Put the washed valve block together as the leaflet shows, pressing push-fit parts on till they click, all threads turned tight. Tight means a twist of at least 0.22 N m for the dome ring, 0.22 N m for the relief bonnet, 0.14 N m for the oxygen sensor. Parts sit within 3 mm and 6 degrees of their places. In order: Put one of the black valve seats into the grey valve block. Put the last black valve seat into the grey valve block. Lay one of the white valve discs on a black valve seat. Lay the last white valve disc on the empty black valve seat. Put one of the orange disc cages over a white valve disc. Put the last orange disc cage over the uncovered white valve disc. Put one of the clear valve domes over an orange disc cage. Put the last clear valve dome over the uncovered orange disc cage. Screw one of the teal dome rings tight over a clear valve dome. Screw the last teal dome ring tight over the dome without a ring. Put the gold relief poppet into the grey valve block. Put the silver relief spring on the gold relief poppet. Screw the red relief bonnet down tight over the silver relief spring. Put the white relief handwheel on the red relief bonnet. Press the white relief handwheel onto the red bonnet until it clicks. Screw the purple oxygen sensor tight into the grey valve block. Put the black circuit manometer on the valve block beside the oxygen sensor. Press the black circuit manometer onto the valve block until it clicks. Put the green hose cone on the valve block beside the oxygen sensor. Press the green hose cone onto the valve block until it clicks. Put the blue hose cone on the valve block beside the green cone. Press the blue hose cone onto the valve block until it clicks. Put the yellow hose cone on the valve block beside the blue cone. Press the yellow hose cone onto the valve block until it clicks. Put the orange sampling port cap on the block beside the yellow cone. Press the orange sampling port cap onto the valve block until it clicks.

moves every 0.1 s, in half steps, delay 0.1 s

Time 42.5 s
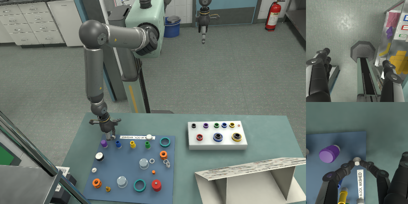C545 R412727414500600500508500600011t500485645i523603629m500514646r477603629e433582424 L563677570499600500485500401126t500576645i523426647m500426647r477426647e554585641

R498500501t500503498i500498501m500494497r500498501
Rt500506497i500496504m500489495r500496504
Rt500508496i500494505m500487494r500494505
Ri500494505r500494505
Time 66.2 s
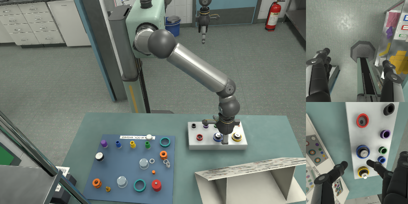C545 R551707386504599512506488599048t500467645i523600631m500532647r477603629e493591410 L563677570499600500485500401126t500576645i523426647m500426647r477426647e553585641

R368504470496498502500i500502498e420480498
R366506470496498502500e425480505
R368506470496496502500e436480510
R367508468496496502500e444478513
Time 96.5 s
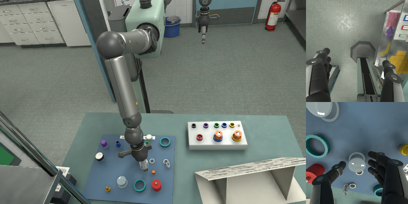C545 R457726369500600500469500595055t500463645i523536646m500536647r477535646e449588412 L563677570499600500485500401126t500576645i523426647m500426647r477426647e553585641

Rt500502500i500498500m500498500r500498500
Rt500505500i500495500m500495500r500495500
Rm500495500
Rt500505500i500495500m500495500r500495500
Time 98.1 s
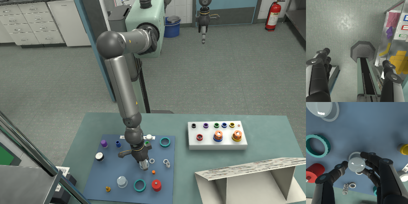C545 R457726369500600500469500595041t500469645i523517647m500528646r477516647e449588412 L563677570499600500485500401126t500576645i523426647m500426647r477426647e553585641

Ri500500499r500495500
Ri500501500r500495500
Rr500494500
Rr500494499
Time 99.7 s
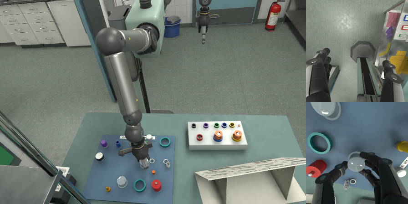C545 R459721370500600500469500595039t500470645i523516647m500526647r477509647e449586413 L563677570499600500485500401126t500576645i523426647m500426647r477426647e553585641

R593466527498510501500
R610470532501514502500
R620470534501516502500
R623472535500516500500
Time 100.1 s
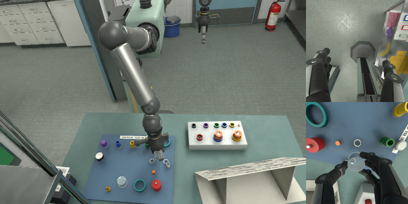C545 R477715375500600500476500597039t500470645i523516647m500526647r477509647e452581415 L563677571499600500485500401126t500576645i523426647m500426647r477426647e553585641

R625470536500516500500
R621470536500514500500e543512484
R625470534500514500500
R623470535500516500500
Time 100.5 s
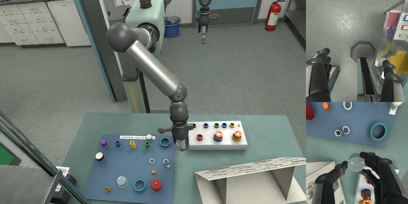C545 R508709383500600500489500599039t500470645i523516647m500526647r477509647e460583413 L563677570499600500485500401126t500576645i523426647m500426647r477426647e553585641

R627470535500516500500
R623472535500514500500e573522485
R615474532501514497500e580512495
R603476531501512497500
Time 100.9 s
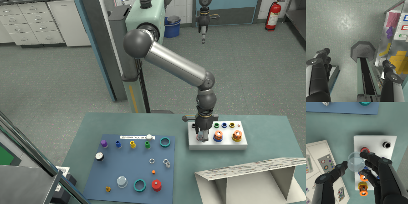C545 R535704390499600500501500600039t500470645i523516647m500526647r477509647e473588409 L563677570499600500485500401126t500576645i523426647m500426647r477426647e553585641

R584482527499508498500m500498499r500497499
R559494521500504500500
R535504512
R513514505501502497500
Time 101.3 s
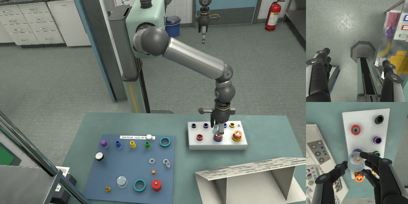C545 R552702394499600500507500600038t500470645i523516647m500526646r477509647e488588410 L563677571499600500485500401126t500576645i523426647m500426647r477426647e553585641

hold
R496502502
hold
hold
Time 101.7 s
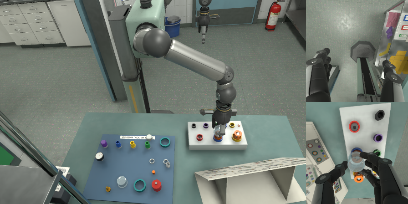C545 R552704394500600501508499600038t500470645i523516647m500526646r477509647e490589410 L563677570499600500485500401126t500576645i523426647m500426647r477426647e553585641

hold
hold
hold
R499498503
R502500504
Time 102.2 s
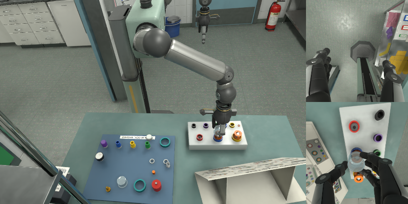C545 R553704394500600501508499600038t500470645i523516647m500526646r477509647e490590410 L563677570499600500485500401126t500576645i523426647m500426647r477426647e553585641

R504502505
R504504503502500499500
R501506502
R496508502
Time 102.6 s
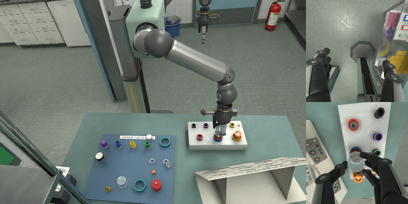C545 R554705394500600501508499600038t500470645i523516647m500526646r477509647e491590410 L563677570499600500485500401126t500576645i523426647m500426647r477426647e553585641

R497508504
R497508504
R499508503
R498508501
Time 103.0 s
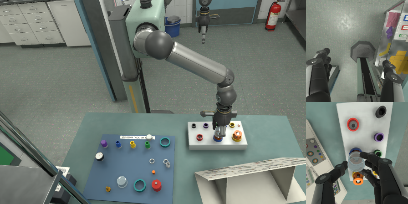C545 R553708394500600501508499600038t500470645i523516647m500526646r477509647e491591409 L563677570499600500485500401126t500576645i523426647m500426647r477426647e553585641

R498508501
R499506503
R499506503
R497508504
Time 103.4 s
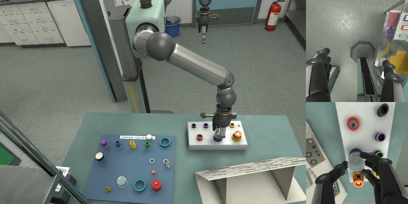C545 R553710394500600501508499600038t500470645i523516647m500526646r477509647e492593409 L563677570499600500485500401126t500576645i523426647m500426647r477426647e553585641

R497508504
R499508503r500498500
R498508501
R496508502
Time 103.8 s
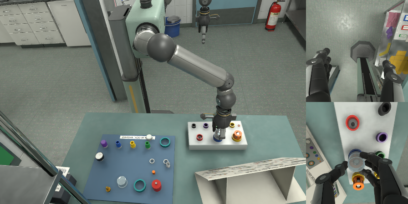C545 R554712394500600501508499600038t500470645i523516647m500526646r477509647e493594409 L563677570499600500485500401126t500576645i523426647m500426647r477426647e553585641

R498506501
hold
R497496504t500507498i500495498m500497499r500497498
hold
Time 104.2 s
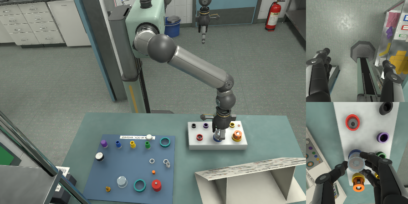C545 R553713394500600501508499600038t500470645i523516647m500526646r477509647e493595408 L563677571499600500485500401126t500576645i523426647m500426647r477426647e553585641

R498498501
Rr500497499
hold
hold
Rt500505499i500497499m500498500r500498499
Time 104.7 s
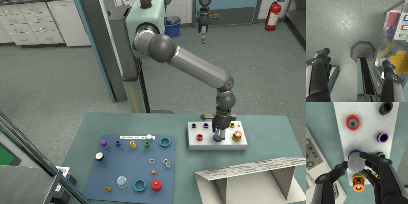C545 R553713394500600501508499600038t500470645i523516646m500526646r477509647e493594408 L563677570499600500485500401126t500576645i523426647m500426647r477426647e553585641

Rt500501500i500499500m500499500r500499500
Rt500499500i500501500m500501500r500501500
hold
Rt500499500i500501500m500501500r500501500
Rt500499500i500501500m500501500r500502500
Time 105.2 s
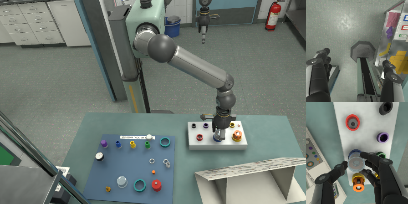C545 R553713394500600501508499600040t500469645i523517647m500527646r477510647e493594408 L563677570499600500485500401126t500576645i523426647m500426647r477426647e553585641

Rt500496500i500504500m500504500r500505500
Rt500492500i500512499m500508500r500512499
Rt500492500i500517499m500509500r500516499
Rt500495500i500513500r500515500
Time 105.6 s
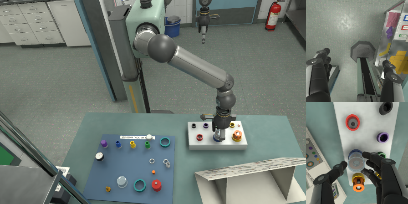C545 R553713394500600501508499600050t500464645i523524646m500532646r477517646e493594408 L563677570499600500485500401126t500576645i523426647m500426647r477426647e553585641

Rt500498500m500502500r500513500
Rt500501500
R496492502t500499500i500502500m500500501r500507500
R494476501t500500501i500502500
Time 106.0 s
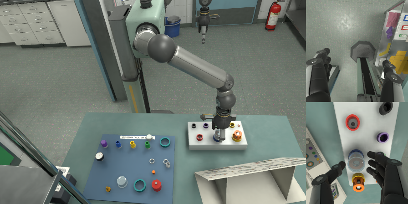C545 R553713394500600501508499600057t500462645i523534646m500536646r477532646e493594408 L563677570499600500485500401126t500576645i523426647m500426647r477426647e553585641

R486462498t500501500m500499500
R464456489m500499500
R434462478
R404480466
